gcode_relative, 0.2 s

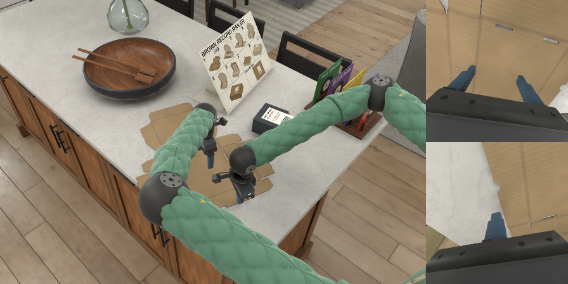R 699 107 958, -1 0 -100, 96 -26 -1, 0. L 928 97 966, -1 1 -100, -98 19 1, 90. Base. Camera 141 614 2049, 56 -39 -73, -58 -82 0

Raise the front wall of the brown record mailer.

T1 G91 G1 X0.0 Y0.7 Z-3.6 A0.0 B0.0 C0.0 S0.3
T2 G91 G1 X0.5 Y-1.7 Z-9.3
